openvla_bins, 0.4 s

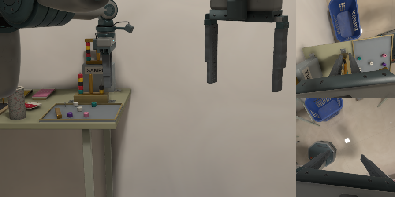R 186 -35 968, 2 97 24, 80 13 -59, 128. L -141 -54 1744, 2 97 25, -7 25 -97, 25. Camera 1244, -2 -97 -25

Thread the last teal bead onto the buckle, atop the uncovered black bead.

128 128 128 128 128 128 255 98 151 94 128 128 128 51
